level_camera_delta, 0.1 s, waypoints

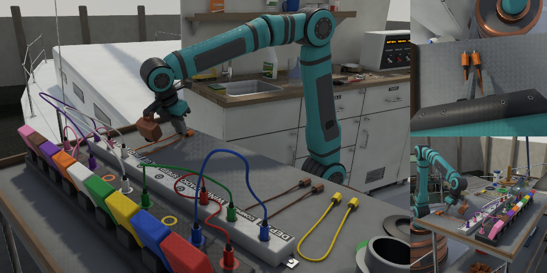R -80 400 1063, 27 90 35, 79 0 -61, 15. Camera 436, 0 37 93, 100 0 0

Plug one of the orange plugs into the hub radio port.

R502512503500500500500
